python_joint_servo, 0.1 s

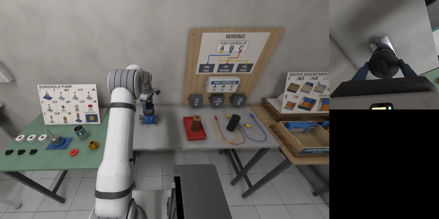R joints 93 47 73 0 60 -70, 25 -655 151, 0 1 -100, 39 92 1, 84. Torso joints 509. Base. Head -91 41. Camera -78 66 749, -2 -75 -66, -100 2 0
arm.servo_j([1.625, 0.815, 1.277, 0.003, 1.055, -1.224])
arm.gripper.move(0.084)
torso.move(0.509)
base.move(0.000, 0.000, 0.000)
head.move(-1.591, 0.720)

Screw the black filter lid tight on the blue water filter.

arm.servo_j([1.626, 0.815, 1.277, 0.004, 1.054, -1.051])
arm.gripper.move(0.044)
base.move(0.000, 0.000, -0.001)
